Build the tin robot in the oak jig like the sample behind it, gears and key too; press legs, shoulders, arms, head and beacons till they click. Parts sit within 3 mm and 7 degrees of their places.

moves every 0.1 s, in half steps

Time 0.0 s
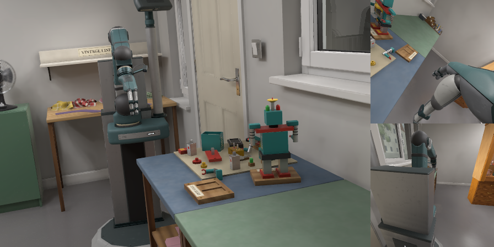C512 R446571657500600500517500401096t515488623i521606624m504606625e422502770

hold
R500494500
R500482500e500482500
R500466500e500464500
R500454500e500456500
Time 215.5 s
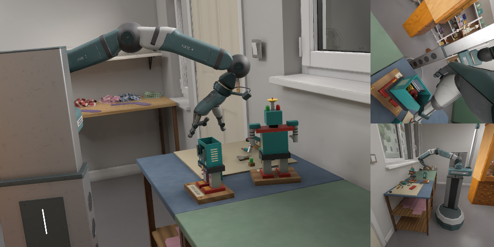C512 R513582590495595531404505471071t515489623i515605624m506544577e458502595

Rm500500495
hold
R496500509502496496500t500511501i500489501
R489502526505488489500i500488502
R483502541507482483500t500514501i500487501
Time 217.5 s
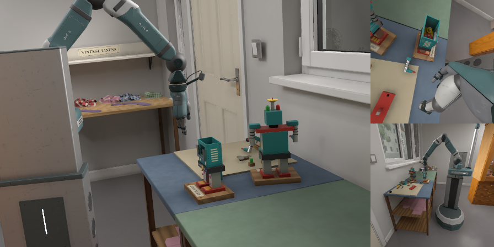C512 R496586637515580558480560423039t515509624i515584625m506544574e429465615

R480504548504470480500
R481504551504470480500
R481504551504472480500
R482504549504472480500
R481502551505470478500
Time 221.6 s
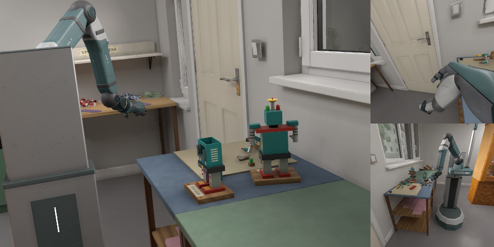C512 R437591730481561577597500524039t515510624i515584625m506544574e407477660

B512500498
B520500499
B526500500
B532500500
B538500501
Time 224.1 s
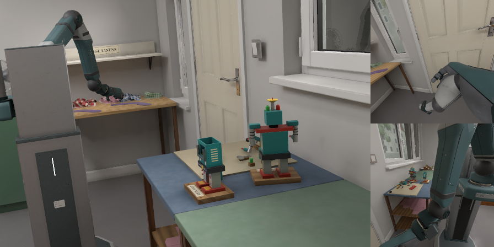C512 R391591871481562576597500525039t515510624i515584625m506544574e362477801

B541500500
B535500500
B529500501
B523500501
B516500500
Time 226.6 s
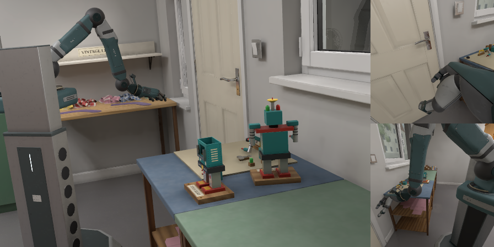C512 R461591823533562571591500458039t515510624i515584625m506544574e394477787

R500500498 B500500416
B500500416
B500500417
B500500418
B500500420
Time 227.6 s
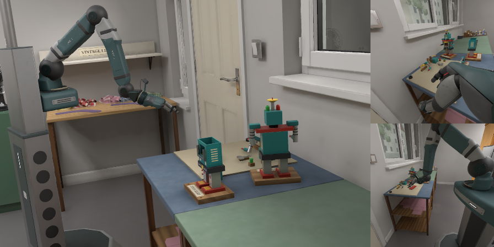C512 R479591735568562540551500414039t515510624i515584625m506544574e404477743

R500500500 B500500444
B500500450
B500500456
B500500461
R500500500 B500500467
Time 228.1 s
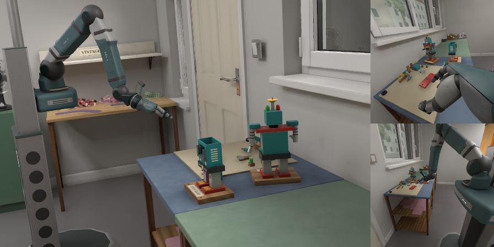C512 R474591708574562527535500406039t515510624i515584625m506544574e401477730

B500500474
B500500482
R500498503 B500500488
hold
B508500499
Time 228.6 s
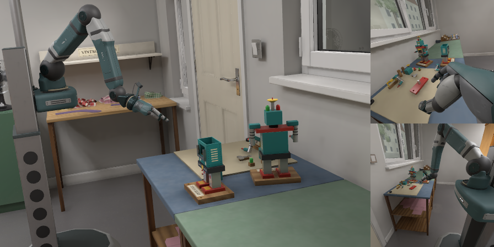C512 R471591699576561523529500404039t515510624i515584625m506544574e400477725

B520500501
B527500501
B523500501
hold
hold
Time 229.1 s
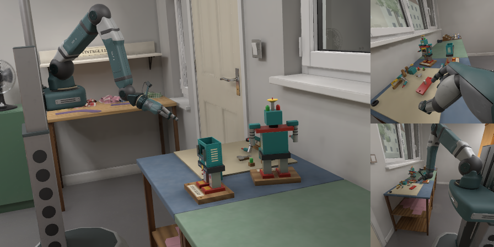C512 R481592703575562523529500404039t515510624i515584625m506544574e409477729

hold
hold
hold
hold
hold
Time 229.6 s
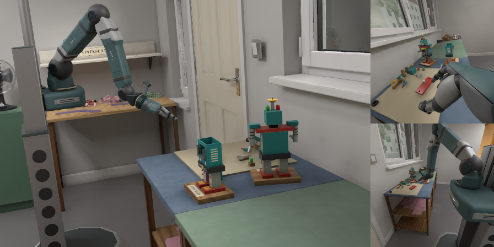C512 R480591702576561523529500404039t515510624i515584625m506544574e409477729

hold
hold
R500504500
R500514500e500516500
R500528500e499530502
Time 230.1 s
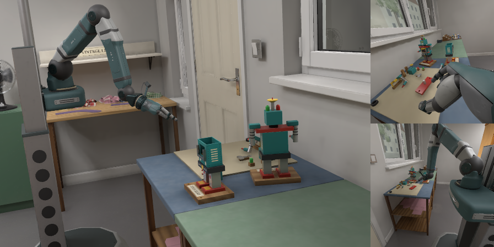C512 R481593702576561523529500404039t515510624i515584625m506544574e409478728

R500540500e500540500
R500550500e505548497
R500550500e505548497
R500544500e501542498
R500538500e500540500
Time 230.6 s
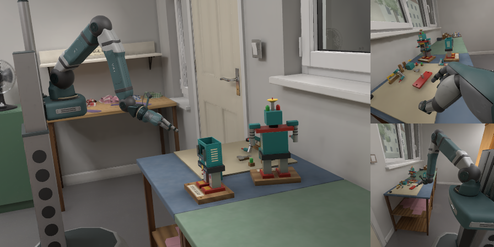C512 R481605702575562523529500404039t515510624i515584625m506544574e410490728

R500538500e500540500
R500540500e500540500
R500540500e500540500
R500538500e499538502
R500538500e497538500
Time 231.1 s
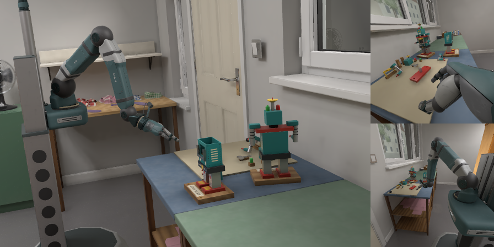C512 R481616702576561523529500404039t515510624i515584625m506544574e410501728

R500542500e500542500
R500542500e500542500
R500536500e496536502
R499524502e492526504
R497512500e493514502
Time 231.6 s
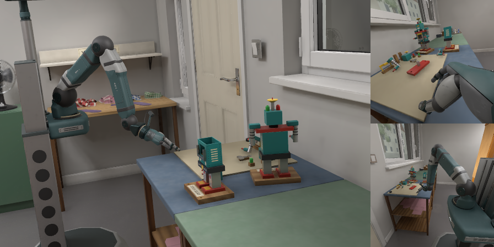C512 R481626703576561523529500404039t515510624i515584625m506544574e409511728

R500502500
hold
hold
hold
R508474493
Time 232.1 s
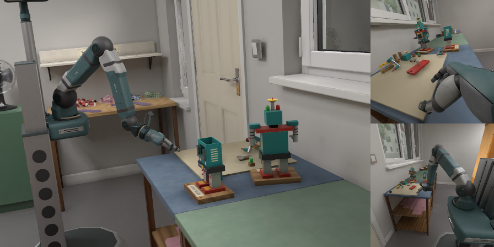C512 R481626702575562523529500404039t515510624i515584625m506544574e409512729

R521448486
R545450472
R571468459
R583486451
R585496448500502500500
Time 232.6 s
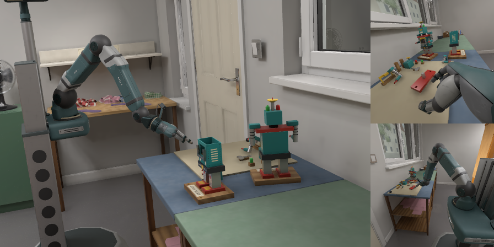C512 R497616693575562522528500404039t515510624i515584625m506544574e407510729

R585500448
R585500448
R585500445
R585502445
R585502445
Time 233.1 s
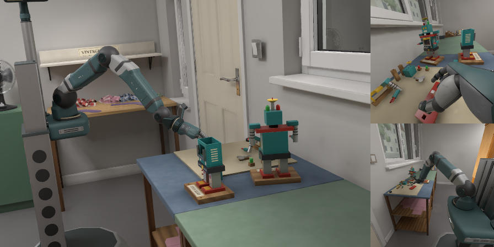C512 R521616679575562522528500404039t515510624i515584625m506544574e415522724

R584502447
R584502447
R582506445
R576522450498502499500
R562538458
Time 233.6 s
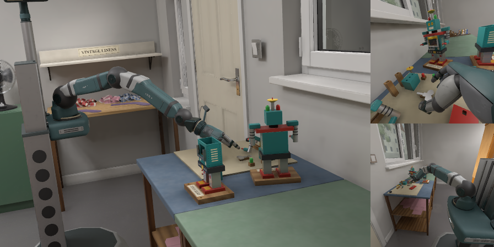C512 R544619666575562521527500404039t515510624i515584625m506544574e424546719

R537546473
R514542488
R504526495
hold
hold
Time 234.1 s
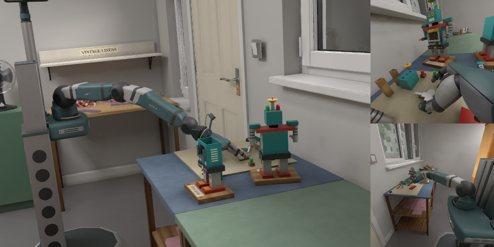C512 R547626663576562521527499404039t515510624i515584625m506544574e426561718

hold
R496518502
R495534503503502500500
R498526503
R499508502500500500500
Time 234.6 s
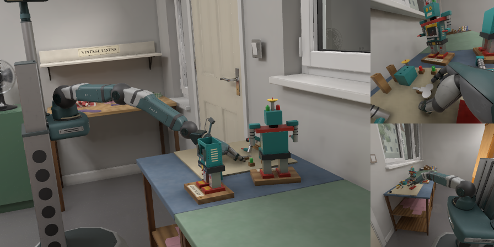C512 R546631664576561521526501404039t515510624i515584625m506544574e426564718

hold
R500500500
hold
hold
R500500500
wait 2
R501500498t500506500i500495500
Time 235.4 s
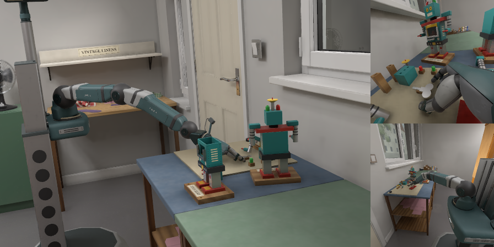C512 R546631664576561521527500404039t515510624i515584625m506544574e426564718

hold
Ri500495500
Rt500504500i500495500
Rt500503500i500495500
Rt500503500i500495500
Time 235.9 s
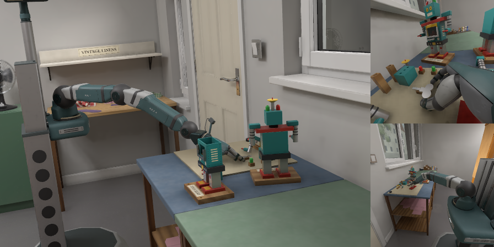C512 R547631664576562521527500404029t515516624i515576625m506544574e426564718

Rt500504500i500495500
Rt500504500i500495500
Rt500499500i500499500
Rt500504499i500496499
Rt501509498i501491498m500500497
Rt501512498i501489498
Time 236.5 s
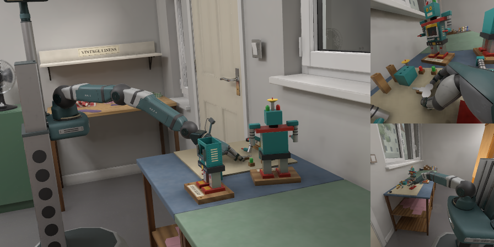C512 R547631664576562521527500404024t515519624i515572625m506544573e426564718

R497488500m500500497
R493466499t501511499i502488498m500500497
R469452493500502500500m500500497
R434458486500506500500t501512498i501489498m500500497
R411464480500508500500m500500497
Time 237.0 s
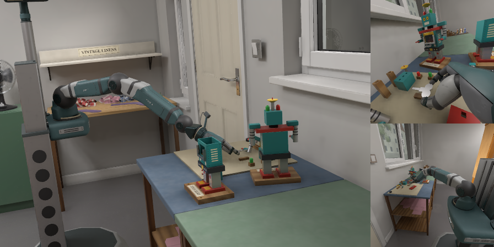C512 R539623662577561519524500403023t515519624i516571625m506544568e424549717

R404468479500510500500
R403472481499510502500m500500497
R401472480500510503500
R402472478500510503500m500500497
R402472478499510502500
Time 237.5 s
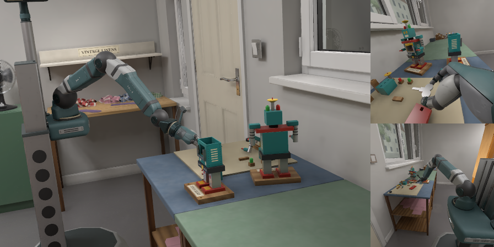C512 R513615656578562512515500401023t515520624i515572625m506544564e412526715

R401472477500512500500
R402472478502512501500
R402472478500512503500
R401472477499512502500
R401470477500514500500
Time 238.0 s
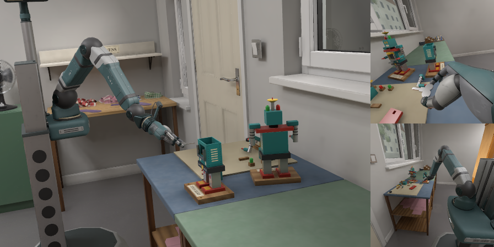C512 R486607650578562503504499400023t515520624i515572625m506544563e399510716

R401472477502514501500
R401472477500514500500
R401472477500516500500
R401470477500516500500
R401470477500516503500
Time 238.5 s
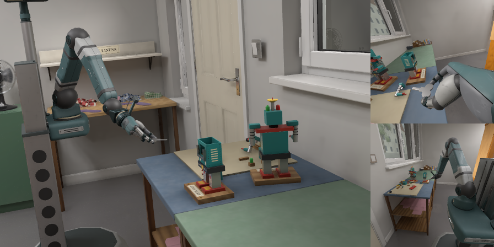C512 R459599644578562491490499401023t515520624i515572625m506544563e384499718

R401472477500516503500
R401472477500518500500
R401472477500518500500
R401472477500518503500
R401472477500518503500
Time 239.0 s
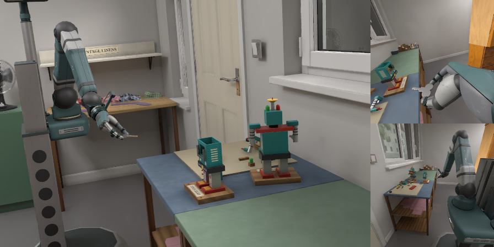C512 R432591638575563479474499404023t515520624i515572625m506544563e371492724

R401472477500520500500
R401470477500520500500
R399470476499520502500
R398472477499520502500
R401472477499520502500
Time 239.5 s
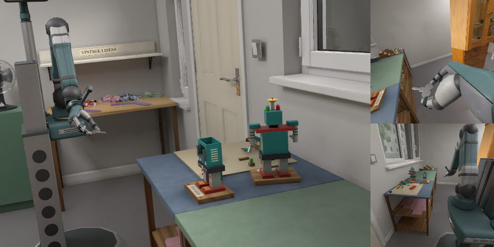C512 R406583632569563465456498410023t515520624i515572625m506544563e361487731

R401472477502520501500
R402472478502522501500
R415476481500518500500
R436482484499514502500
R459488490499508502500
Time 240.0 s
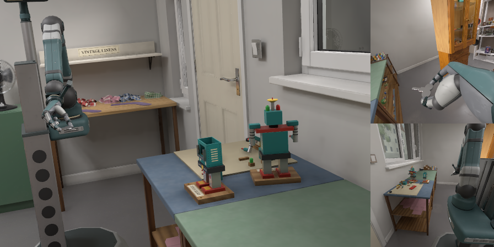C512 R383577626562563454442498419023t515520624i515572625m506544563e355485737

R481494495
hold
hold
Rt500511498m500501500
B496500500
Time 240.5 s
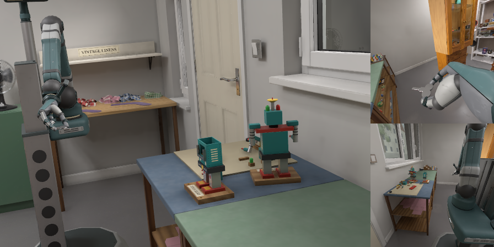C512 R381576626561563453441498420023t515520624i515572625m506544563e354485737

B488500500
B481500500
B483500500
B493500501
B500500506
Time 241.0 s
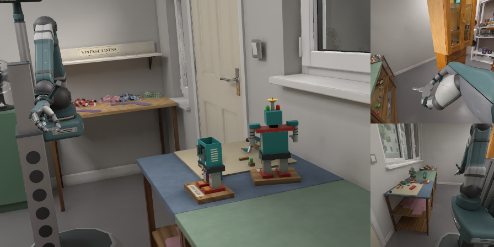C512 R375576623561563453441498419023t515520624i515572625m506545563e348485735

B501500513
B500500521
B500500528
B500500535
R501500501 B500500541
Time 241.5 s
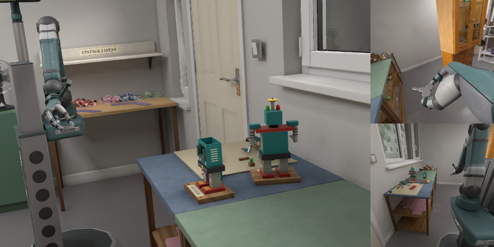C512 R388576629566563459449498414023t515520624i515572625m506545563e350485737

B500500547
B500500553
B500500558
R500500500 B500500564
B500500568
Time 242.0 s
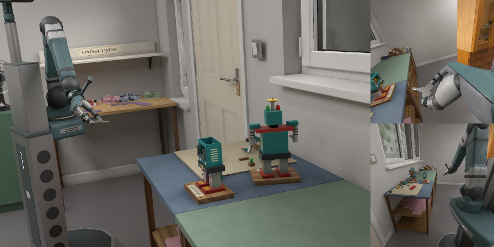C512 R413576644573563475469498405023t515520624i515572625m506545563e352485741

R503500501 B500500572
B500500575
B500500578
B500500581
B500500583
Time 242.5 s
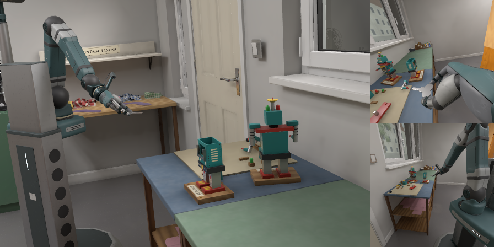C512 R441576672577563497498498400023t515520624i515572625m506545563e354485747

B500500583
B500500584
B500500584
B500500583
B500500581
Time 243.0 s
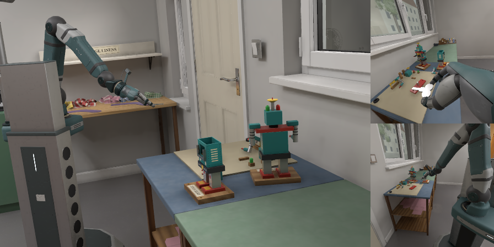C512 R459576710574563522530498405023t515520624i515572625m506545563e354485754

B500500579
B500500577
B500500574
B500500570
B500500565
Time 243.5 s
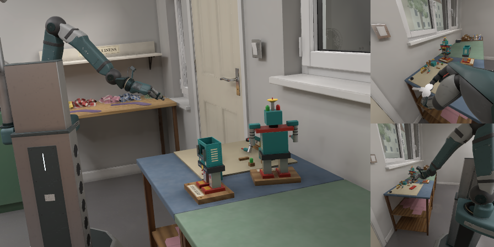C512 R466576748565563541555498417023t515520624i515572625m506545563e352485761

B500500560
R500500500 B500500555
B500500549
B500500543
R500500500 B500500536
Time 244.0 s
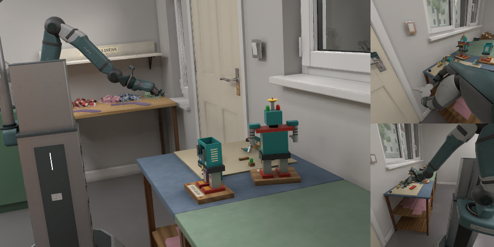C512 R464576773556563553570498429023t515520624i515572625m506545563e349485765

B500500530
B500500523
R500500500 B500500516
R499500497 B500500508
B499500503
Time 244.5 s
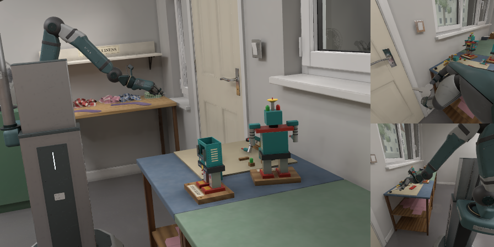C512 R462576782553563556574498433023t515520624i515572625m506545563e348485766

B493500500
B485500500
B477500500
B469500500
B461500500
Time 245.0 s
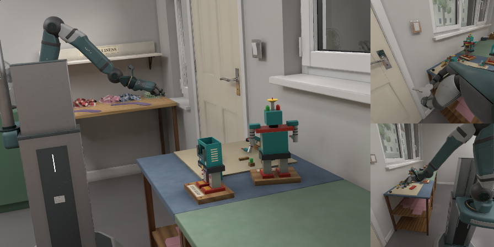C512 R465576771553564556574497433023t515520624i515572625m506545563e351485757

B454500500
B449500500
B443500500
B438500501
B435500501
